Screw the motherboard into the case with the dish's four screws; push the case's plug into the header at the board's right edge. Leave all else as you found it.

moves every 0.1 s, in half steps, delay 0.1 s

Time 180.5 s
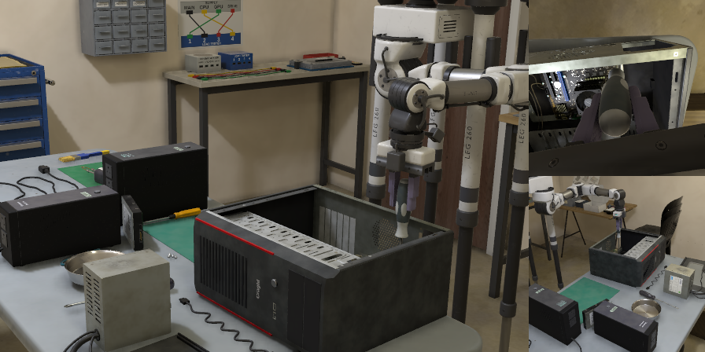C516 R571627633501600502572501430031e647568682

R502486499500408500500
R503490498500380500500
R504496500500374500500
R504498500501374502500
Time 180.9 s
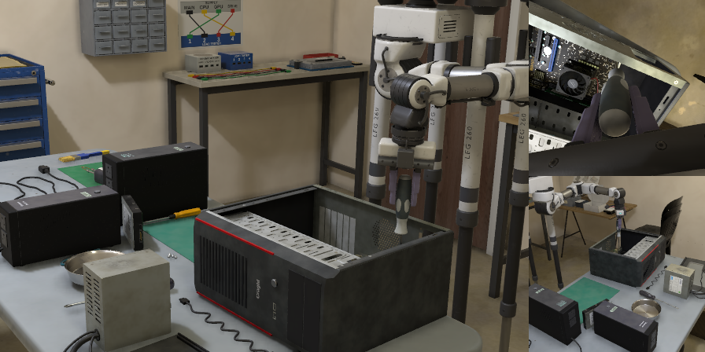C516 R572625633499600502600501495031e648565683

R503498501501374502500e507490508
R502500503501374502500
R502500503502372499500
R502500503502372499500
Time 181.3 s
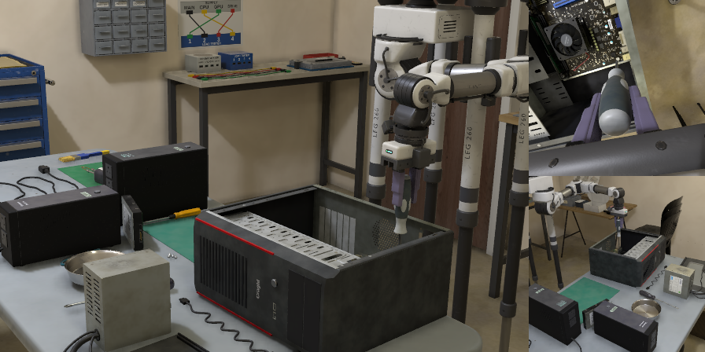C516 R572625634498600501569501573031e649563684

R502498503500374500500e504484507
R500498504500374500500
R500498504501374502500
R498500504501374502500
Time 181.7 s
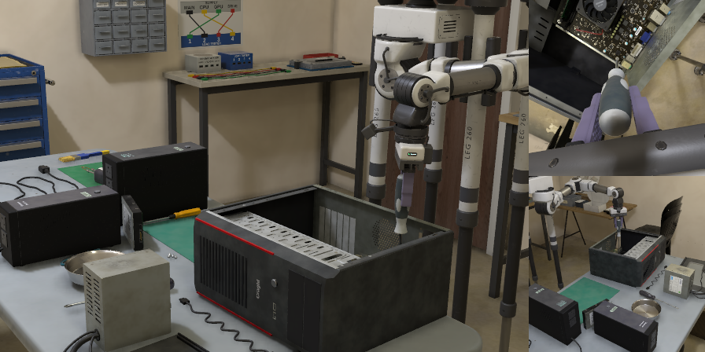C516 R572625634499600499489500599031e649559685

R499500505500374500500
R496498505500372500500
R495498503500372500500e494478501
R494500501501374502500
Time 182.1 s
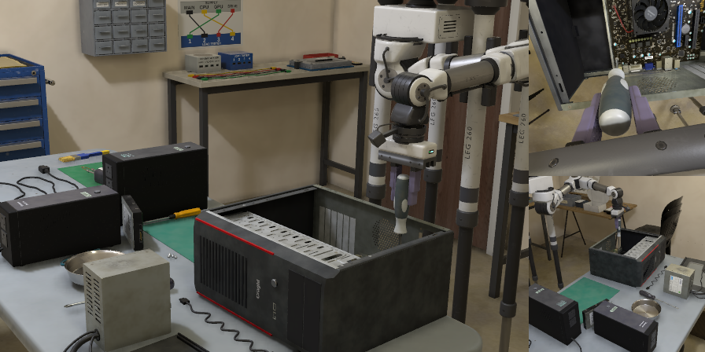C516 R572624635499600498423501564031e648555686

R494500501501374502500
R496498500500374500500
R496498500500374500500
R495500499502374499500e486480496
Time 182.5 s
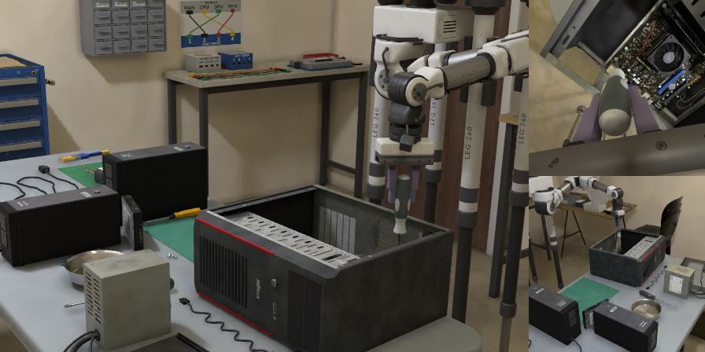C516 R571624635501600499404501473031e645548686

R496500498500372500500e495510491
R496498498500372500500
R498498497501372502500
R497498495501374502500
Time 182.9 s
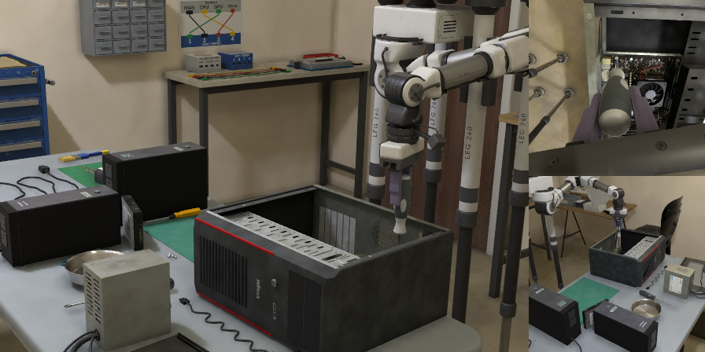C516 R570624635502600500459501409031e644547685

R498500497500382500500e488478500
R498498497500422500500
R499498498500466500500
R500500500
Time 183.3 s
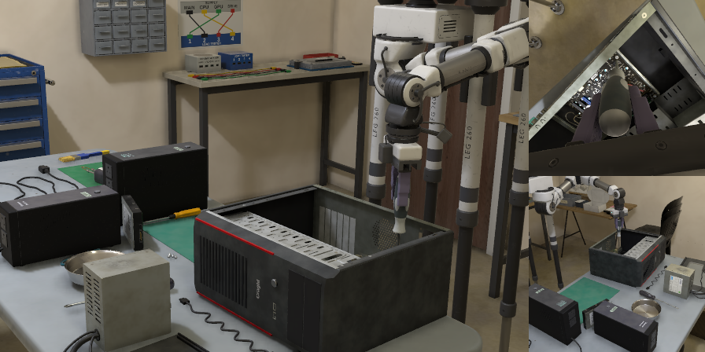C516 R570624634501600501513501401031e642545685

hold
hold
R504504500
R506508499
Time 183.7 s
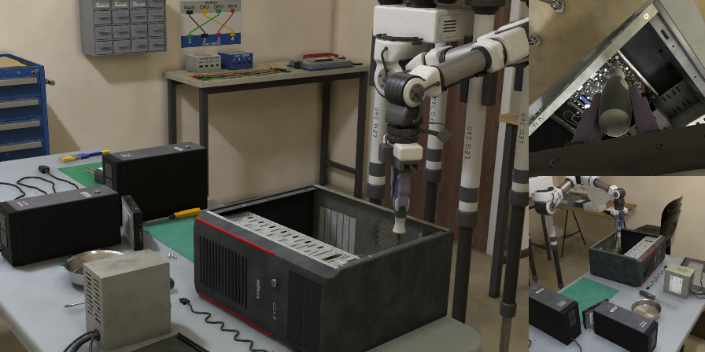C516 R570625634501600501514500401031e642545685

R504510500
R503508501
R500510500
R500510500500508500500
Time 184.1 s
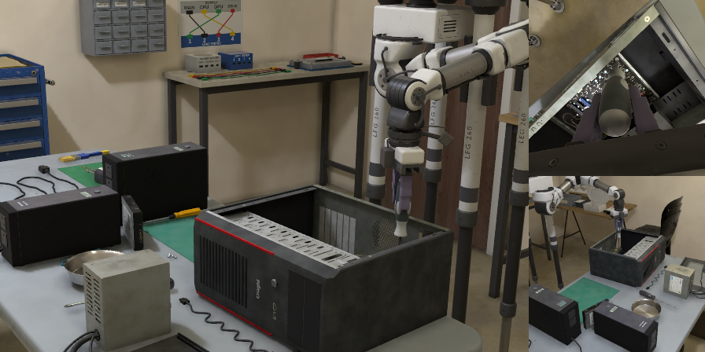C516 R571626634501600501514500401031e642545685

R499508503500548500500
R500508504500592500500
R503508505500620500500
R503508505501628497500
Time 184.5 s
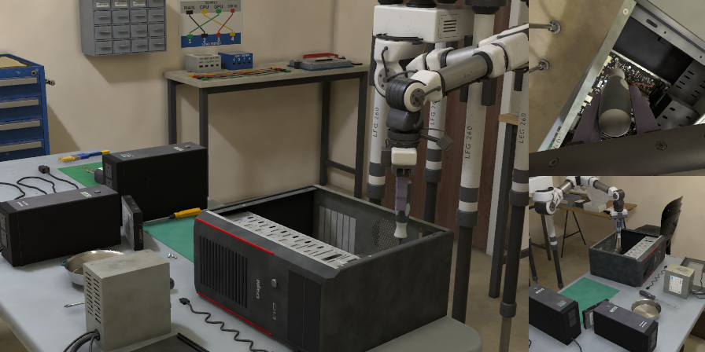C516 R571627635502600500464500407031e644548684

R505508504499628498500
R505508504499628498500
R506508503502628499500
R505508501501628497500
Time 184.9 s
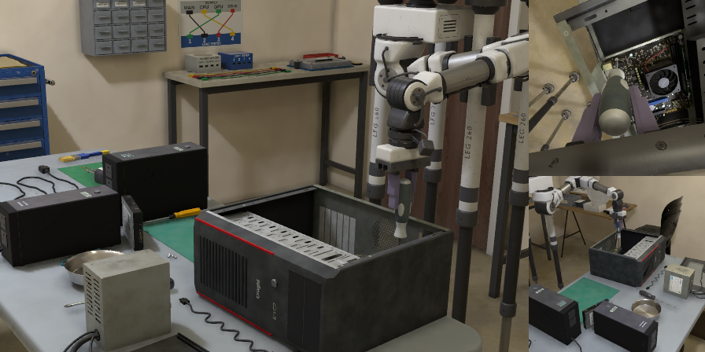C516 R571627635501600498405500468031e646553685

R507508500499628498500
R507508500499628498500
R508508498499628498500
R507508496499628498500
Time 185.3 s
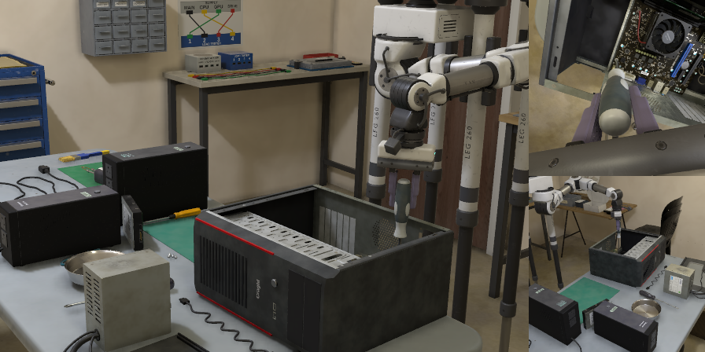C516 R572627635499600498414500551031e649557686

R507508496499628498500
R505508497499628498500
R504508495499628498500
R501508495499628498500
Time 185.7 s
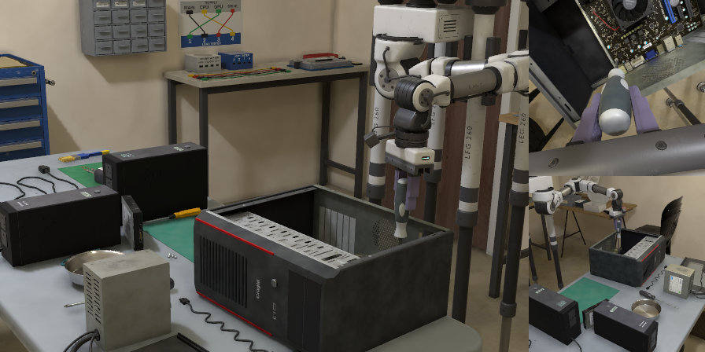C516 R573627635498600499473500596031e650560686

R501506495499628498500
R500506496497628499500
R499506494497628499500
R497506495497630499500
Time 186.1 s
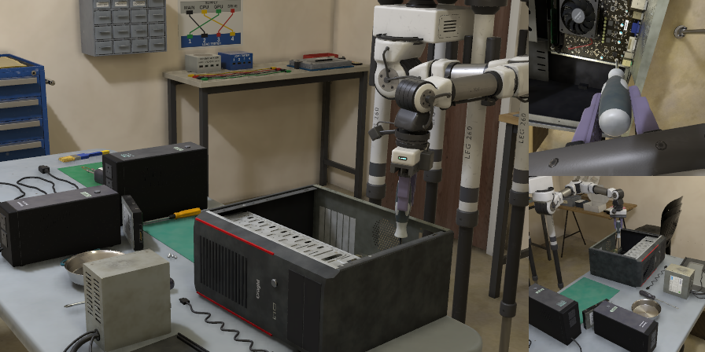C516 R573627634498600501565500576031e649564685

R497506495499630498500
R496506498497628499500
R496506498498628501500
R495506499498628501500
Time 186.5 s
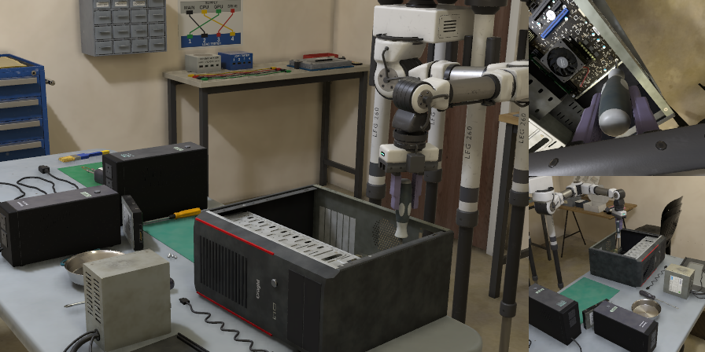C516 R572627634499600502599501510031e648566683

R495506499500628500500
R494506501500620500500
R497506502500580500500
R499506503500536500500
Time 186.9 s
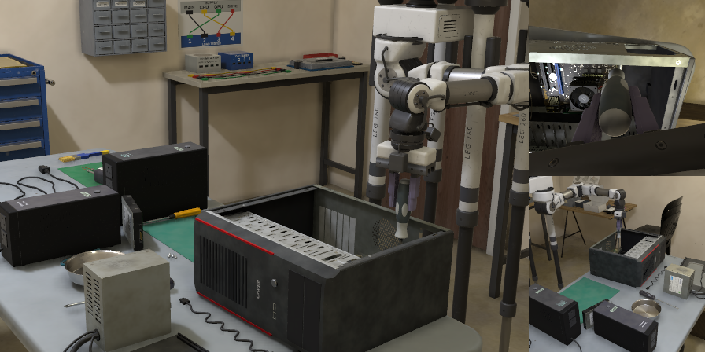C516 R571627633501600502575501434031e647568682

hold
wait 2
R500500500
R500494500500492500500
R502488499500452500500
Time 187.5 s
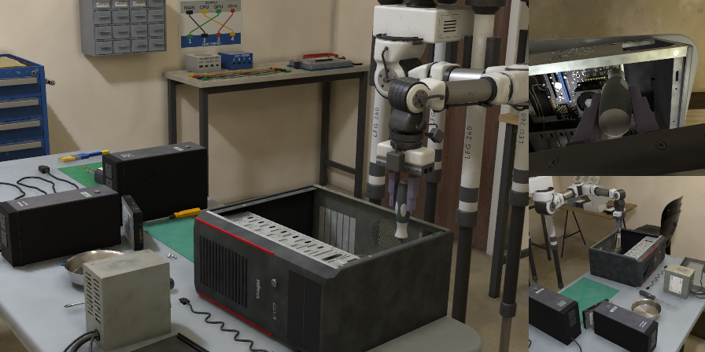C516 R571627633501600502571501429031e647568682

R502486499500406500500
R504490500501380502500
R504496500501374502500e506496506
R504498500501374502500
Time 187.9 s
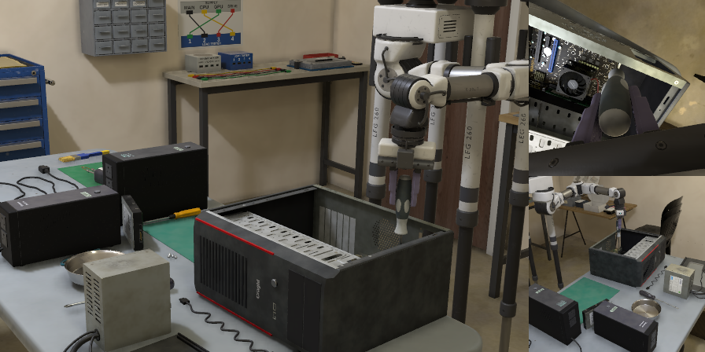C516 R572625633499600502600501494031e648566683

R503498501500374500500
R504498502500374500500
R502500503501374502500
R502500503501372502500
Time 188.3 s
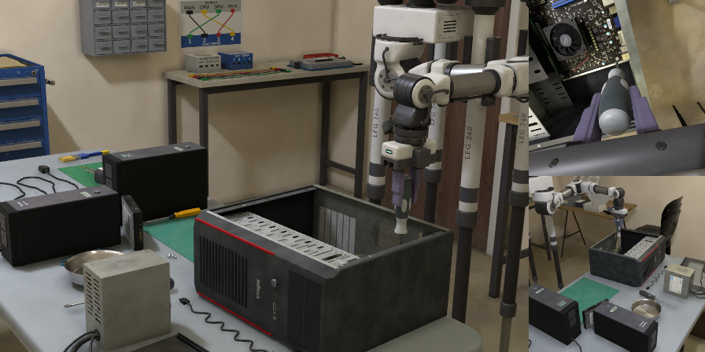C516 R572625634498600501570501572031e649563684

R502500503503372501500
R500498504502374499500
R499498505500374500500
R496498505500374500500
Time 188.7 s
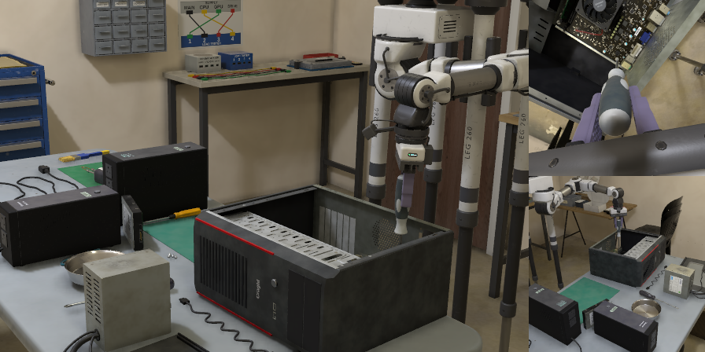C516 R573625634498600499490500599031e649558685

R498500504501372502500e497482502
R497500502501372502500
R498500504500374500500
R495498503500374500500
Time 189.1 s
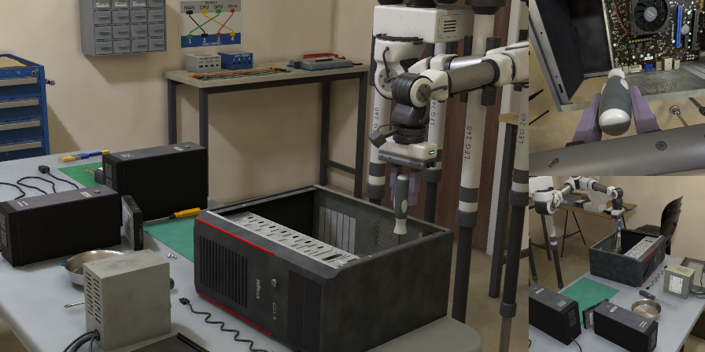C516 R572625635499600498417500556031e648554686

R495498503500374500500
R494498501500372500500e485474497
R496500500500372500500
R495500499501372502500e486482496
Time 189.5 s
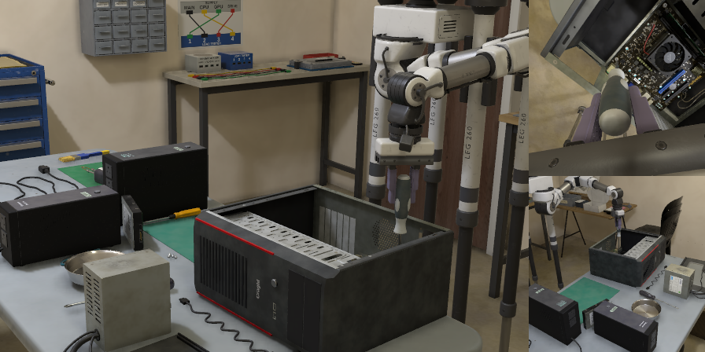C516 R571625635501600498401501483031e646550686

R495498496501374502500e493506492
R495498496501374502500
R498500497500374500500e490494494
R498498497502372499500
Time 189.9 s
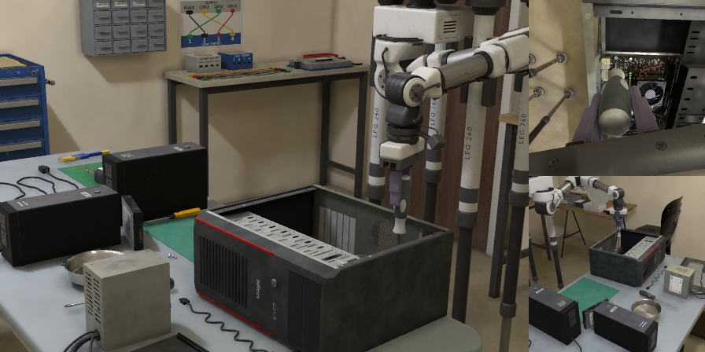C516 R570625635502600500458500409031e643547685

R498498497502380499500
R498498497500422500500
R500500500500468500500
hold
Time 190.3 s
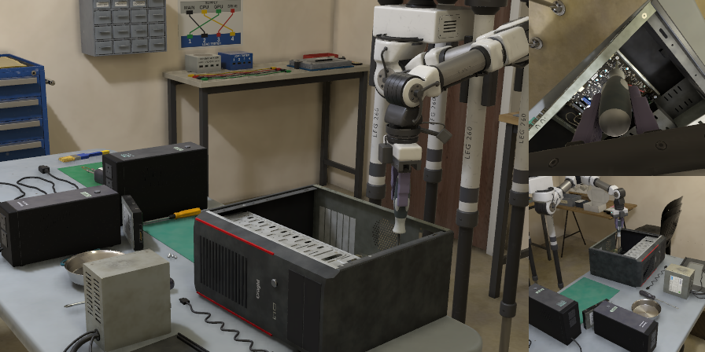C516 R570625634502600501514501401031e641544685

hold
R500500500500500500500
hold
R502502499
R504506500
R506508499
R504510500
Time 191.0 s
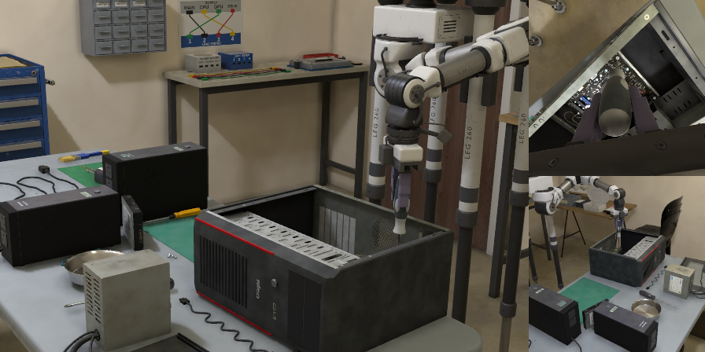C516 R571625634502600501514501401031e642545685

R502510499
R500510500
R500508500500524500500
R499508503499570498500
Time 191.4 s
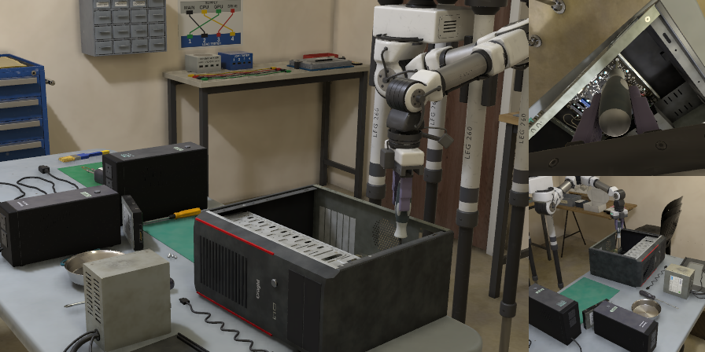C516 R571627634502600501514501401031e642545684

R500508504499610498500
R503508505500626500500
R505508504500628500500
R505508504500628500500
